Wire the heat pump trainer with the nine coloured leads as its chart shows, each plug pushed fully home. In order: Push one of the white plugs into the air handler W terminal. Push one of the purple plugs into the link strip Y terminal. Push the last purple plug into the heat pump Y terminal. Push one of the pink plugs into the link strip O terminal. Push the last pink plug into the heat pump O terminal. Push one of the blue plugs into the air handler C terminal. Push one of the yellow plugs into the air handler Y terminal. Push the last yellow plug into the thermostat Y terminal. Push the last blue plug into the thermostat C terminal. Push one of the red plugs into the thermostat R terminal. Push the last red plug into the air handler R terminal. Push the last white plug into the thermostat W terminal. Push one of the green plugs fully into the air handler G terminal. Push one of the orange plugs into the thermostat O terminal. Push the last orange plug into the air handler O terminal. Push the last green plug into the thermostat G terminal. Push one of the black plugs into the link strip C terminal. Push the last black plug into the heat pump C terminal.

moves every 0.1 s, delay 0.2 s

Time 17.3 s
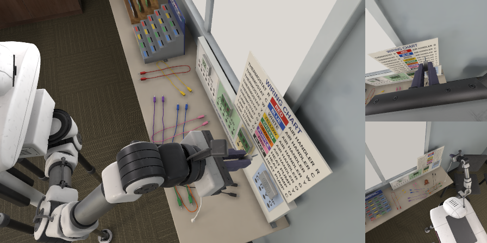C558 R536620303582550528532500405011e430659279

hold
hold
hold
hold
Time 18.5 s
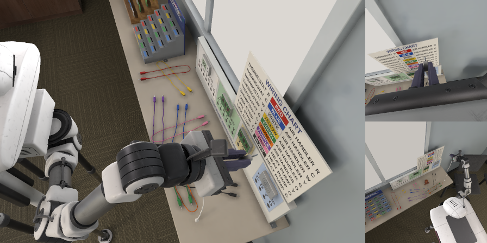C558 R536620303582550528532500405011e430659279

hold
hold
hold
hold
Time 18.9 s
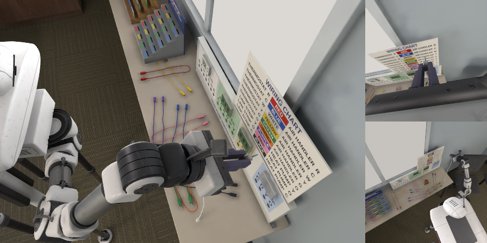C558 R536620303582550528532500405011e430659279

hold
hold
hold
hold
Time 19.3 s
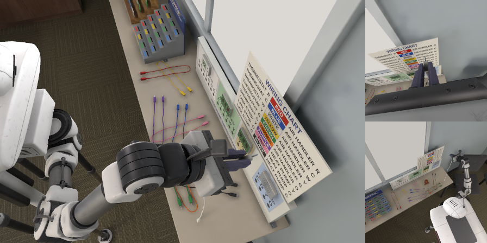C558 R536620303582550528532500405011e430659279

hold
hold
hold
hold
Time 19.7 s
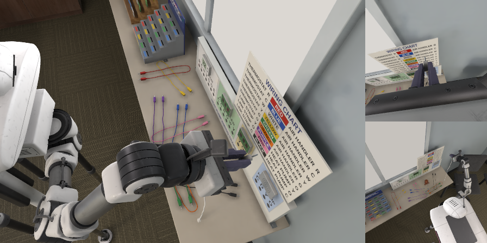C558 R536620303582550528532500405011e430659279

hold
hold
hold
hold
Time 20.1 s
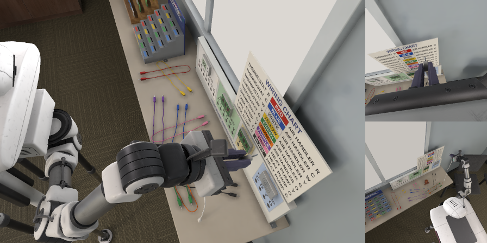C558 R536620303582550528532500405011e430659279

hold
R485493492499500502500
R472488486499500503500
R478498490
R492515498500500501500
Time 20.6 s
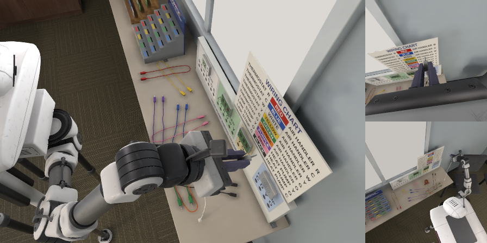C558 R535620302582550528532500405011e429659279

R499531508500500502500
R496538515499500502500
R491540524499499502500
R489539531499499503500e492520490
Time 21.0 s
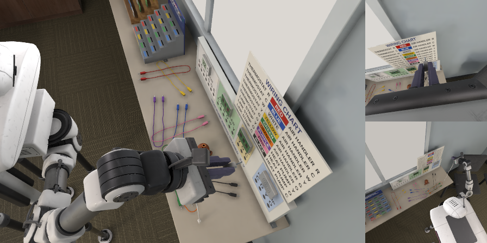C558 R528624300580553527532500405011e423662276

R490539535499500504500
R490538536499500504500
R490539536499500504500
R491539535499499504500
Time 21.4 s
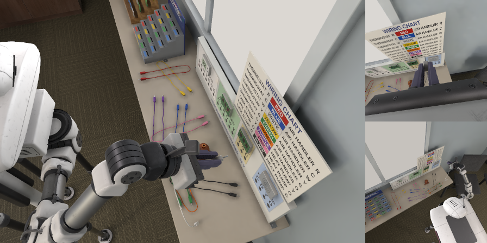C558 R524641313579556526532500405011e419671271

R492540535499499504500
R493539534499500504500
R493539534499500504500
R494540535499500503500
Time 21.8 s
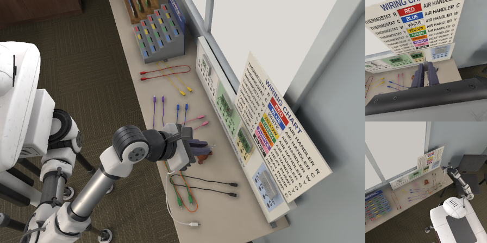C558 R520659328575561525532500405011e417675269

R495540535499500503500
R497539535499499504500
R498539535499499504500
R499539535
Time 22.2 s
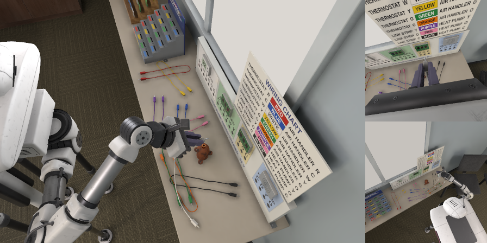C558 R517676344572565524532500405011e419675270

R501539535500500501500
R503539534500500501500
R505539534
R508539534
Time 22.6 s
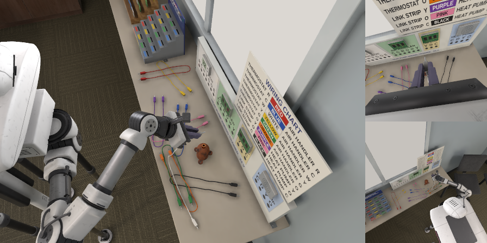C558 R517693359570568524532500405011e428675273

R511538532
R514538531
R519538529
R522539526
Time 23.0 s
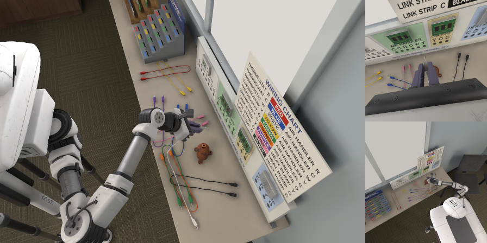C558 R521711374569568524532500405011e442676279

R526539522
R528538518
R528535514
R525532510
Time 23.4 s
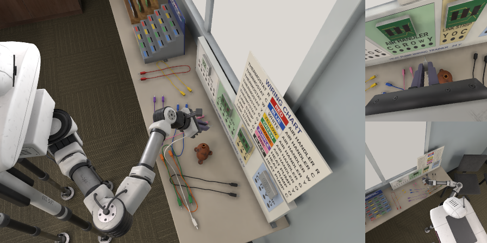C558 R530728386569568524532500405011e457684288

R520525507
R516517505
R511508502
R506503501
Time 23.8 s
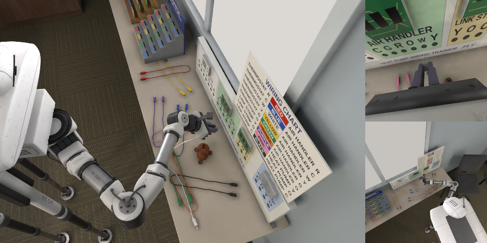C558 R541742391569568524532500405011e465694295

R503500500
hold
hold
hold
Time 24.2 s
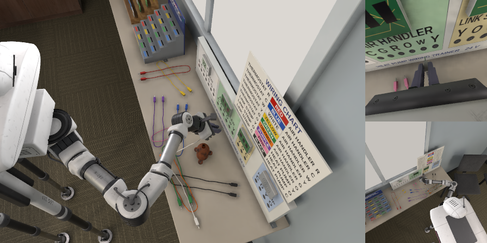C558 R544744392569568524532500405011e467695296

hold
R504499501
R507499503500501500500
R509499504
R511499504500501501500e506494508
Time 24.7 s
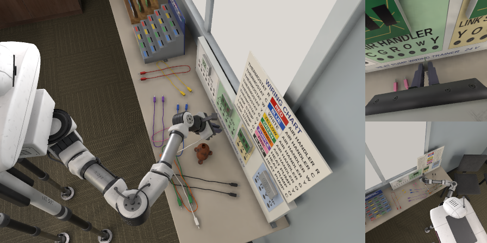C558 R545744392569568523532500405011e467695297

R511499503e506496508
R509499503e504498505
R508500503e503500504
R509500503
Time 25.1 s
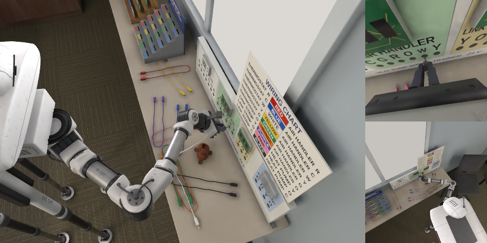C558 R549744394569569523531500405011e470694300

R510499503
R511499504500500499500
R510500503
R508500503
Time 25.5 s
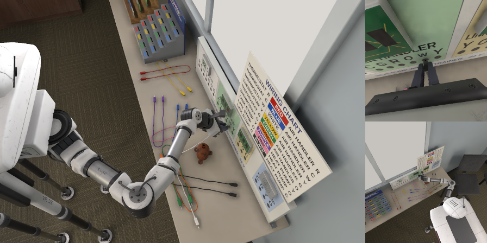C558 R552744395568570522531500405011e471694302

R507500502
hold
hold
hold
hold
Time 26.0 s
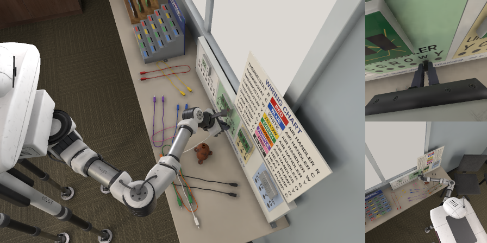C558 R553744395568570522531500405011e472694303

R504500501501500498517
R502500501
R501500501
hold
hold
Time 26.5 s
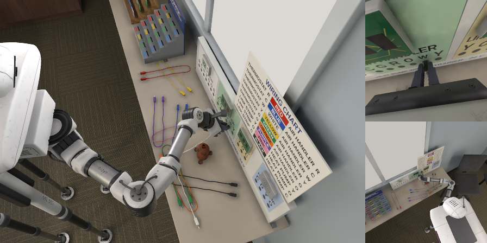C558 R553744395568570522531500405011e472694303

hold
hold
hold
R497494499500500500504
R493488499500499500500
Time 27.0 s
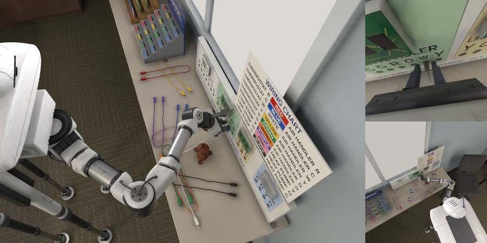C558 R553744396569569522531500405028e472695303

R486484501500497500500
R478484504500494500500
R471490512500490500500
R467498519500486500500
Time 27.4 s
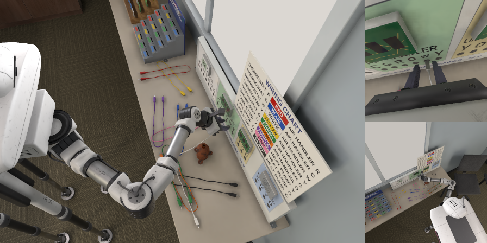C558 R550739395568569524533500405032e470692301

R467502525500483500500e497496497
R467503527499482501500
R466504528499482501500
R466505527500482501500
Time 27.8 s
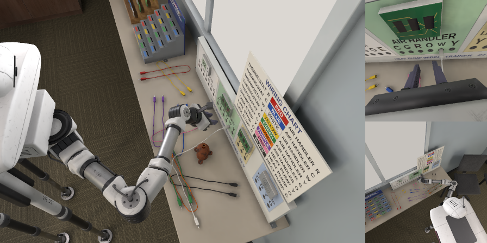C558 R536737403563569537550500414032e467690298

R466504527500482501500
R466503527500482500500
R466504527500482500500
R467504527500482501500e506496508
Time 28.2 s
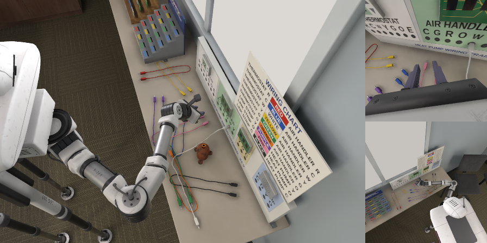C558 R523738413552570550569500428032e468690298

R466504527500482501500e507495510
R466503527500482500500
R466503527500481500500
R466504526500482501500
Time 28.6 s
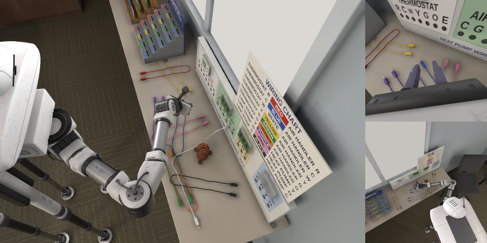C558 R507740427534570563588500452032e471689302

R466505526500482501500
R466507527500482500500
R468513526500483500500
R470519523500484500500
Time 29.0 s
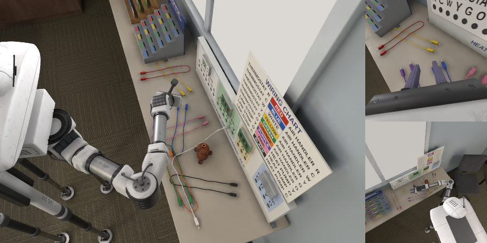C558 R492742439515570570598500478032e475689309

R478527517499488500500
R486531511500492500500
R493528505
R498522501500499500500
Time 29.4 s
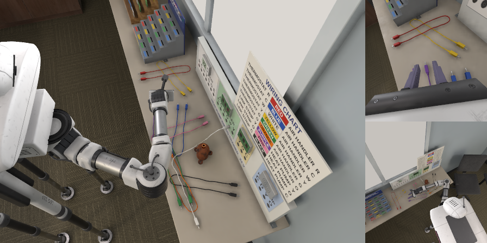C558 R479750449499571571600500501032e480694318

R500514500
R500506500
hold
hold
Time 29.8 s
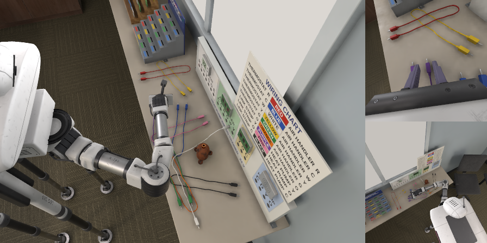C558 R477760450497571571600500505032e481701320

hold
R502505500
R503509500
R502508500
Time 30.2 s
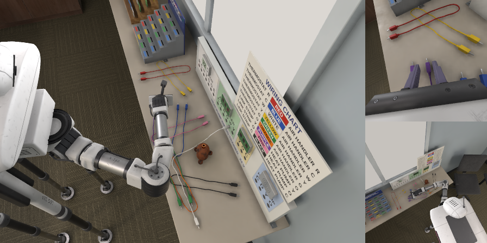C558 R477761450497571571600500505032e481701320

R501505500
R501503500
hold
hold
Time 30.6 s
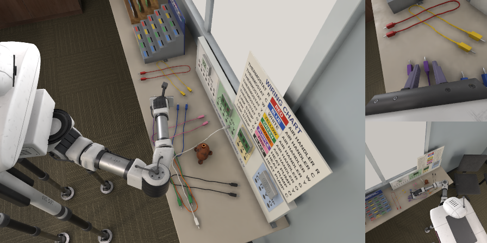C558 R478764450497571571600500505032e481703320

hold
R500500500500500501468
hold
hold
hold
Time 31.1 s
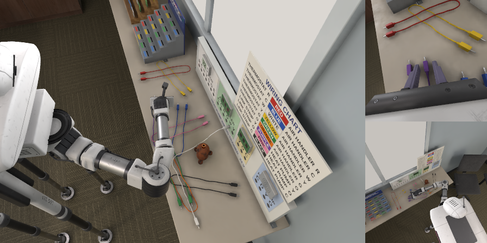C558 R478764450496571571600500505032e481703321

hold
hold
hold
hold
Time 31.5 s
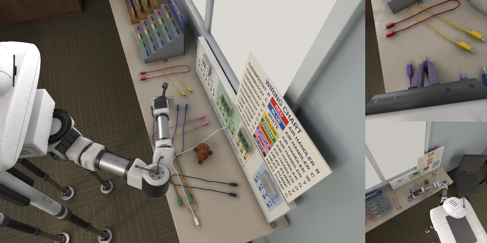C558 R478764450496571571600500505011e481703321

R499494499e500493500
R500487498500501500500
R501477493500503499500
R501470486501505500500
R502465476502508500500
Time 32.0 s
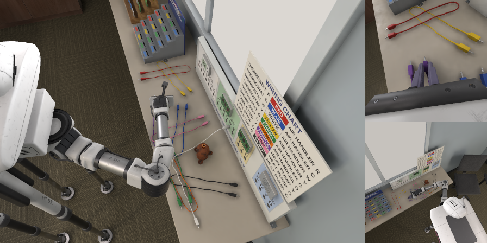C558 R478761450497571571600500504011e481701320

R503462468502510500500
R504461464502511500500
R503462463503512500500
R503462462503513500500
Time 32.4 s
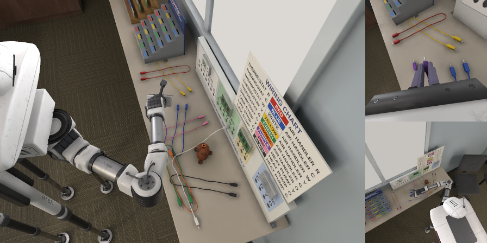C558 R479746440506569572600500493011e475693308

R504462462502513500500e463478464
R504462462502512499500
R504461462502512499500
R504461462503513499500
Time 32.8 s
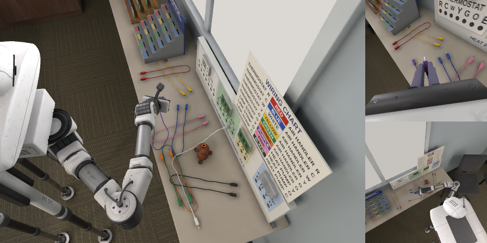C558 R481729423520566572596500474011e461684291

R504461462503513499500
R505461462502513499500
R505460464502512499500
R508457470502512499500
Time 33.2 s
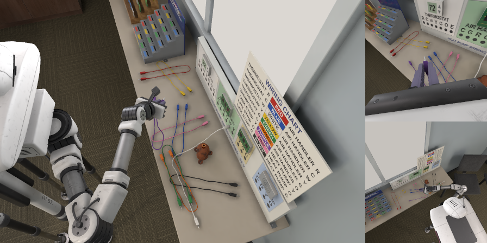C558 R482712406535563570589500455011e441679277

R512454476502513498500
R515451484502513498500
R517449490503513498500
R518448493502513498500
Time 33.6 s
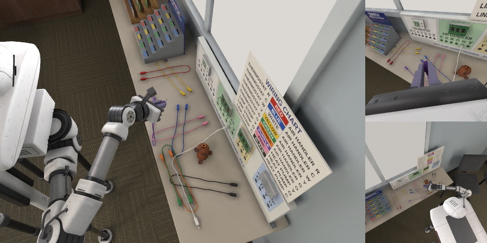C558 R486693392549560563579500439011e426674272

R519447495502513498500e503472513
R518447495502513497500e517485513
R519447494502513497500e530494515
R519447494501513497500e535494518
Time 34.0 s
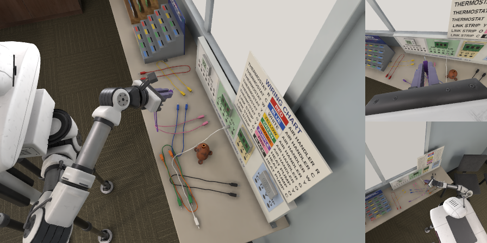C558 R493670388562557554566500425011e424661276

R518447495501513497500e535491522
R518447495501513497500e534489526
R518448494501513497500e532488529
R515449495501512497500e532489532
